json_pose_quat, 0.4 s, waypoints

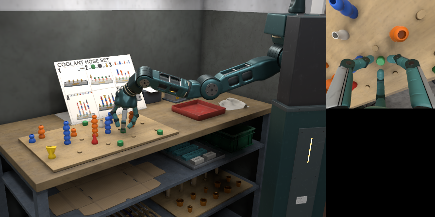R 140 659 43, 8 10 -99, -62 -77 -13, 37, tips 0 -27 153, 23 13 153, -23 13 153. Base. Camera -1182 781 548, 93 -20 -31, -21 -98 2
{"arm": {"position": [0.140, 0.659, 0.043], "rotation": [0.062, -0.941, 0.333, -0.021], "gripper": 0.037, "thumb": [0.000, -0.027, 0.153], "index": [0.023, 0.013, 0.153], "middle": [-0.023, 0.013, 0.153]}, "base": [0.000, 0.000, 0.000]}

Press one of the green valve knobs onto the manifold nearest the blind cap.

{"arm": {"position": [0.141, 0.660, 0.029], "rotation": [0.063, -0.941, 0.333, -0.021], "thumb": [0.000, -0.026, 0.153], "index": [0.024, 0.014, 0.153]}}
